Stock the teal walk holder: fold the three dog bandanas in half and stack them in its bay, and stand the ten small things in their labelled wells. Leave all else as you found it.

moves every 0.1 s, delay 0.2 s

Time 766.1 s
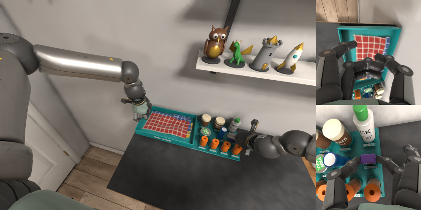C545 R603651342511576564595511470029t500475645i523578645m500522646r477579645e642562244 L486636368510595530529469590000t500522637i523468646m500520610r477520610e416538325

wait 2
Ri500499500m500488497r500499500
Rt500504499m500494499
Rt500499500i500501500m500499500r500501500
Ri500501500m500501500r500501500
Rt500499500
Rt500499500m500501500
Rt500498500m500501500
Rt500495500i500503499m500505500r500503499
Ri500513493r500513493
Rt500497500i500514492r500517489
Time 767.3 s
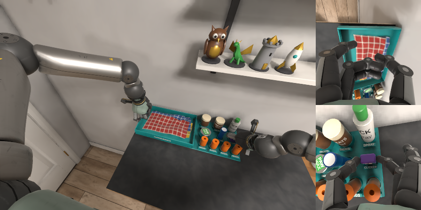C545 R603652342511576564595511470034t500473645i523579645m500525647r477579645e642562244 L486636368510595530529469590000t500522637i523468646m500520610r477520610e416538325

Ri500513491r500515490
R500497499i500512492r500512491
R500494499i500510492r500508493
R499490499
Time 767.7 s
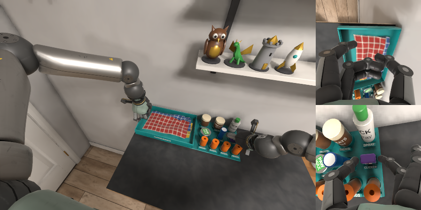C545 R603652342511576564595511470042t500469645i523592638m500529647r477594636e642562244 L486636368510595530529469590000t500522637i523468646m500520610r477520610e416538325

R499486498500501499500i500504497r500503497
R499483498i500502498
R499481497i500501499r500504496
R500480496
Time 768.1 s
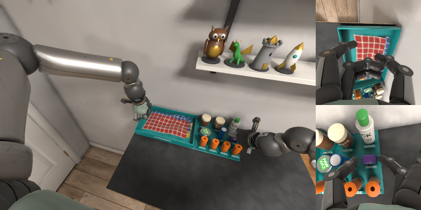C545 R603648342512576564595511470042t500469645i523601630m500529647r477598633e642560244 L486636368510595530529469590000t500522637i523468646m500520610r477520610e415538325

R500480494r500504496
R500482493r500504496
R500483493i500503498r500504496
R501487494
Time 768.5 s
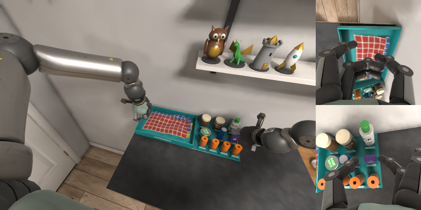C545 R603640340512576564595510470042t500469645i523599632m500529647r477598633e643557242 L486636368510595530529469590000t500522637i523468646m500520610r477520610e416538325

R500490495i500504496
R500494496i500502498
Rr500504496
hold
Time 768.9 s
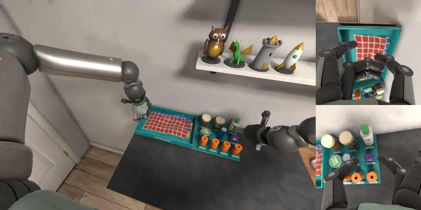C545 R603634338512576564595510470042t500469645i523601630m500529647r477598633e644554239 L486636368510595530529469590000t500522637i523468646m500520610r477520610e416538325

hold
R500498497t500498500m500502500 L499498498t500509505i500489500m500478523r500478523
R501496494t500495500m500505500r500504496 L498496496t500525508i500485500m500434537r500434537
R503494490499501500500t500491500m500509500 L496494494t500527507i500484500m500435532r500435532
R504492488499502500500t500489500m500511500 L495493493t500525504i500486500m500454515r500454515
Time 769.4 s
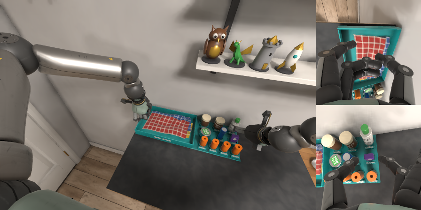C545 R604633337512576564595510470044t500469645i523602629m500530647r477598633e644554238 L486636368510595530529469590000t500526639i523463647m500512622r477512622e415538324

R504491486499502500500t500488500m500512500 L495493492t500519501i500487500m500469501r500469501
R506491484498502500500t500487500m500512500r500504496 L494492491t500516500i500488500m500479500r500479500
R507491484498502500500t500487500m500512500 L493492491t500514500i500488500m500481500r500481500
R508492484499502499500t500487500m500512500 L493492491t500513499i500488499m500485499r500485499
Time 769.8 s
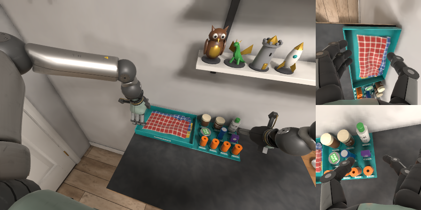C545 R605631333514577563594510467063t500459645i523602629m500540647r477598634e645553235 L485634366510595530529469590080t500552646i523447647m500455647r477455647e413537323

R508493484499502499500t500487500m500512500 L493493491t500510500i500488499m500488499r500488499
R508493484499502500500t500487500m500512500 L493493491t500511500i500490500m500489500r500491500
R508494484498502500500t500486499m500512499r500504496 L493493490t500508500m500493500r500493500
R509495484498502500500t500488500m500511500 L493494490
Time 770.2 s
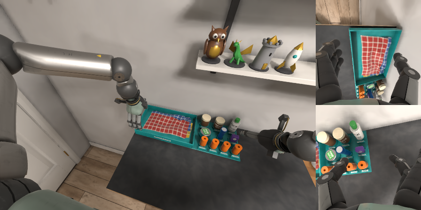C545 R609627325516578560593509464095t500443645i523602629m500556647r477597634e646552229 L482630362510595530529469590120t500569645i523431646m500431647r477431646e409536321

R509495484499502500500t500488500m500511500 L493494490
R510495485499502500500t500490500m500509500 L492494490
R510495485498502500500r500504497 L492494491
R510495485498502500500 L492494490
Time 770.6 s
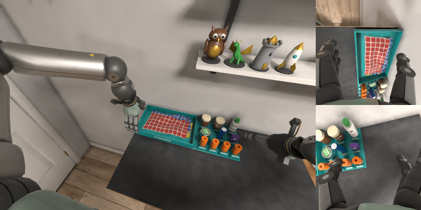C545 R614625319518579558592508461124t500429645i523602629m500571647r477597634e648552222 L479628358510595530529469590126t500576645i523426647m500426647r477426646e405535319

R511496485 L492495490
R511496485499502500500r500504496 L492495490
R511496484498502500500 L492495490
R512496484498502499500r500504497 L491495490
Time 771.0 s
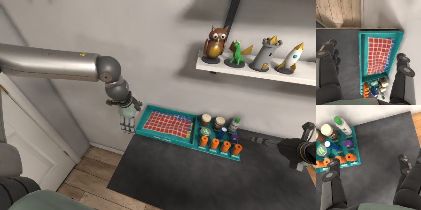C545 R619624312519581556591507459126t500424645i523602629m500574647r477599632e648552214 L475626354510595530529469590126t500576645i523426647m500426647r477426647e401535316

R512497486499502499500 L491495490e494497494
R512498486499502500500 L491496491
R511498487499502500500r500501499 L492497491
R510498488499501500500 L492497492
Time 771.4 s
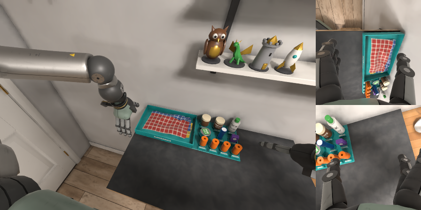C545 R624622306521582554589506456126t500424645i523602629m500574647r477602630e648553207 L472624350510595530529468590126t500576645i523426647m500426647r477426647e397535313

R508498491499501500500 L494497494
R505499494 L496498496
R502500497 L497499497
hold
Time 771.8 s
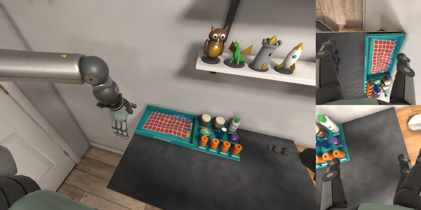C545 R628622302522583552589506454126t500424645i523602629m500574647r477602629e648555201 L469623347510595530529468590126t500576645i523426647m500426647r477426647e394536311

hold
L500500499
hold
hold
hold
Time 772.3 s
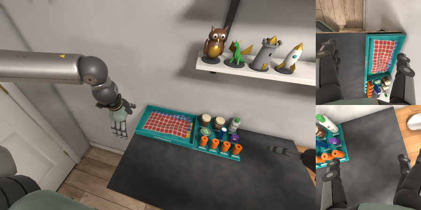C545 R629622301522583552588506454126t500424645i523602629m500574647r477602629e648555200 L469623347510595530529469590126t500576645i523426647m500426647r477426647e393536310

hold
hold
hold
hold
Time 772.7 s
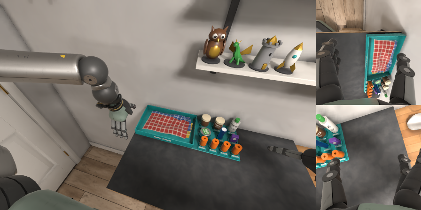C545 R629622301522583552588506454126t500424645i523602629m500574647r477602629e648555200 L469623347510595530529469590126t500576645i523426647m500426647r477426647e393536310

hold
hold
